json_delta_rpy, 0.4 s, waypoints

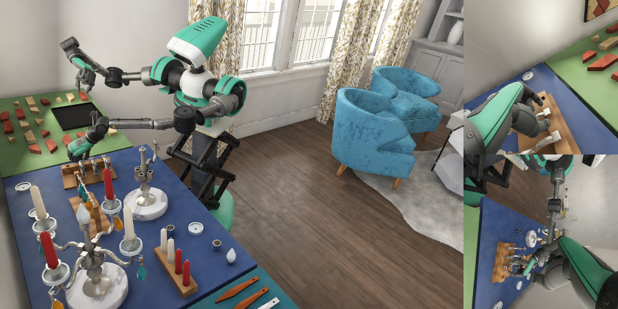R 499 -301 319, 58 27 -77, -40 92 2, 14, tips 15 26 124, 15 67 126, 6 43 74, -10 41 66, -21 39 59. L 650 -169 80, -14 -27 -95, -89 46 0, 18, tips 15 -23 124, 15 -70 125, 6 -44 74, -10 -40 66, -22 -39 60. Base. Camera 1303 982 891, -73 -43 -52, -56 83 9

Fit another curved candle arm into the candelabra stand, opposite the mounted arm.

{"right": {"position": {"x": 0.4, "y": -0.3, "z": 0.1}, "rotation": {"roll": -0.2, "pitch": 0.2, "yaw": 0.1}, "thumb": {"thumb_x": -0.2, "thumb_y": 0.0, "thumb_z": 0.0}, "index": {"index_x": -0.1, "index_y": -1.0, "index_z": 0.0}, "middle": {"middle_x": -0.4, "middle_y": 0.5, "middle_z": -0.1}, "little": {"little_x": 0.3, "little_y": 0.1, "little_z": 0.0}}, "left": {"position": {"x": -2.3, "y": -5.3, "z": -18.7}, "rotation": {"roll": 0.2, "pitch": 0.1, "yaw": 0.4}, "thumb": {"thumb_x": 0.2, "thumb_y": 0.1, "thumb_z": 0.4}, "index": {"index_x": 0.2, "index_y": 0.0, "index_z": 0.2}, "middle": {"middle_x": -0.1, "middle_y": 0.0, "middle_z": 0.1}, "ring": {"ring_x": 0.0, "ring_y": 0.0, "ring_z": 0.1}, "little": {"little_x": 1.0, "little_y": 0.1, "little_z": 0.0}}}
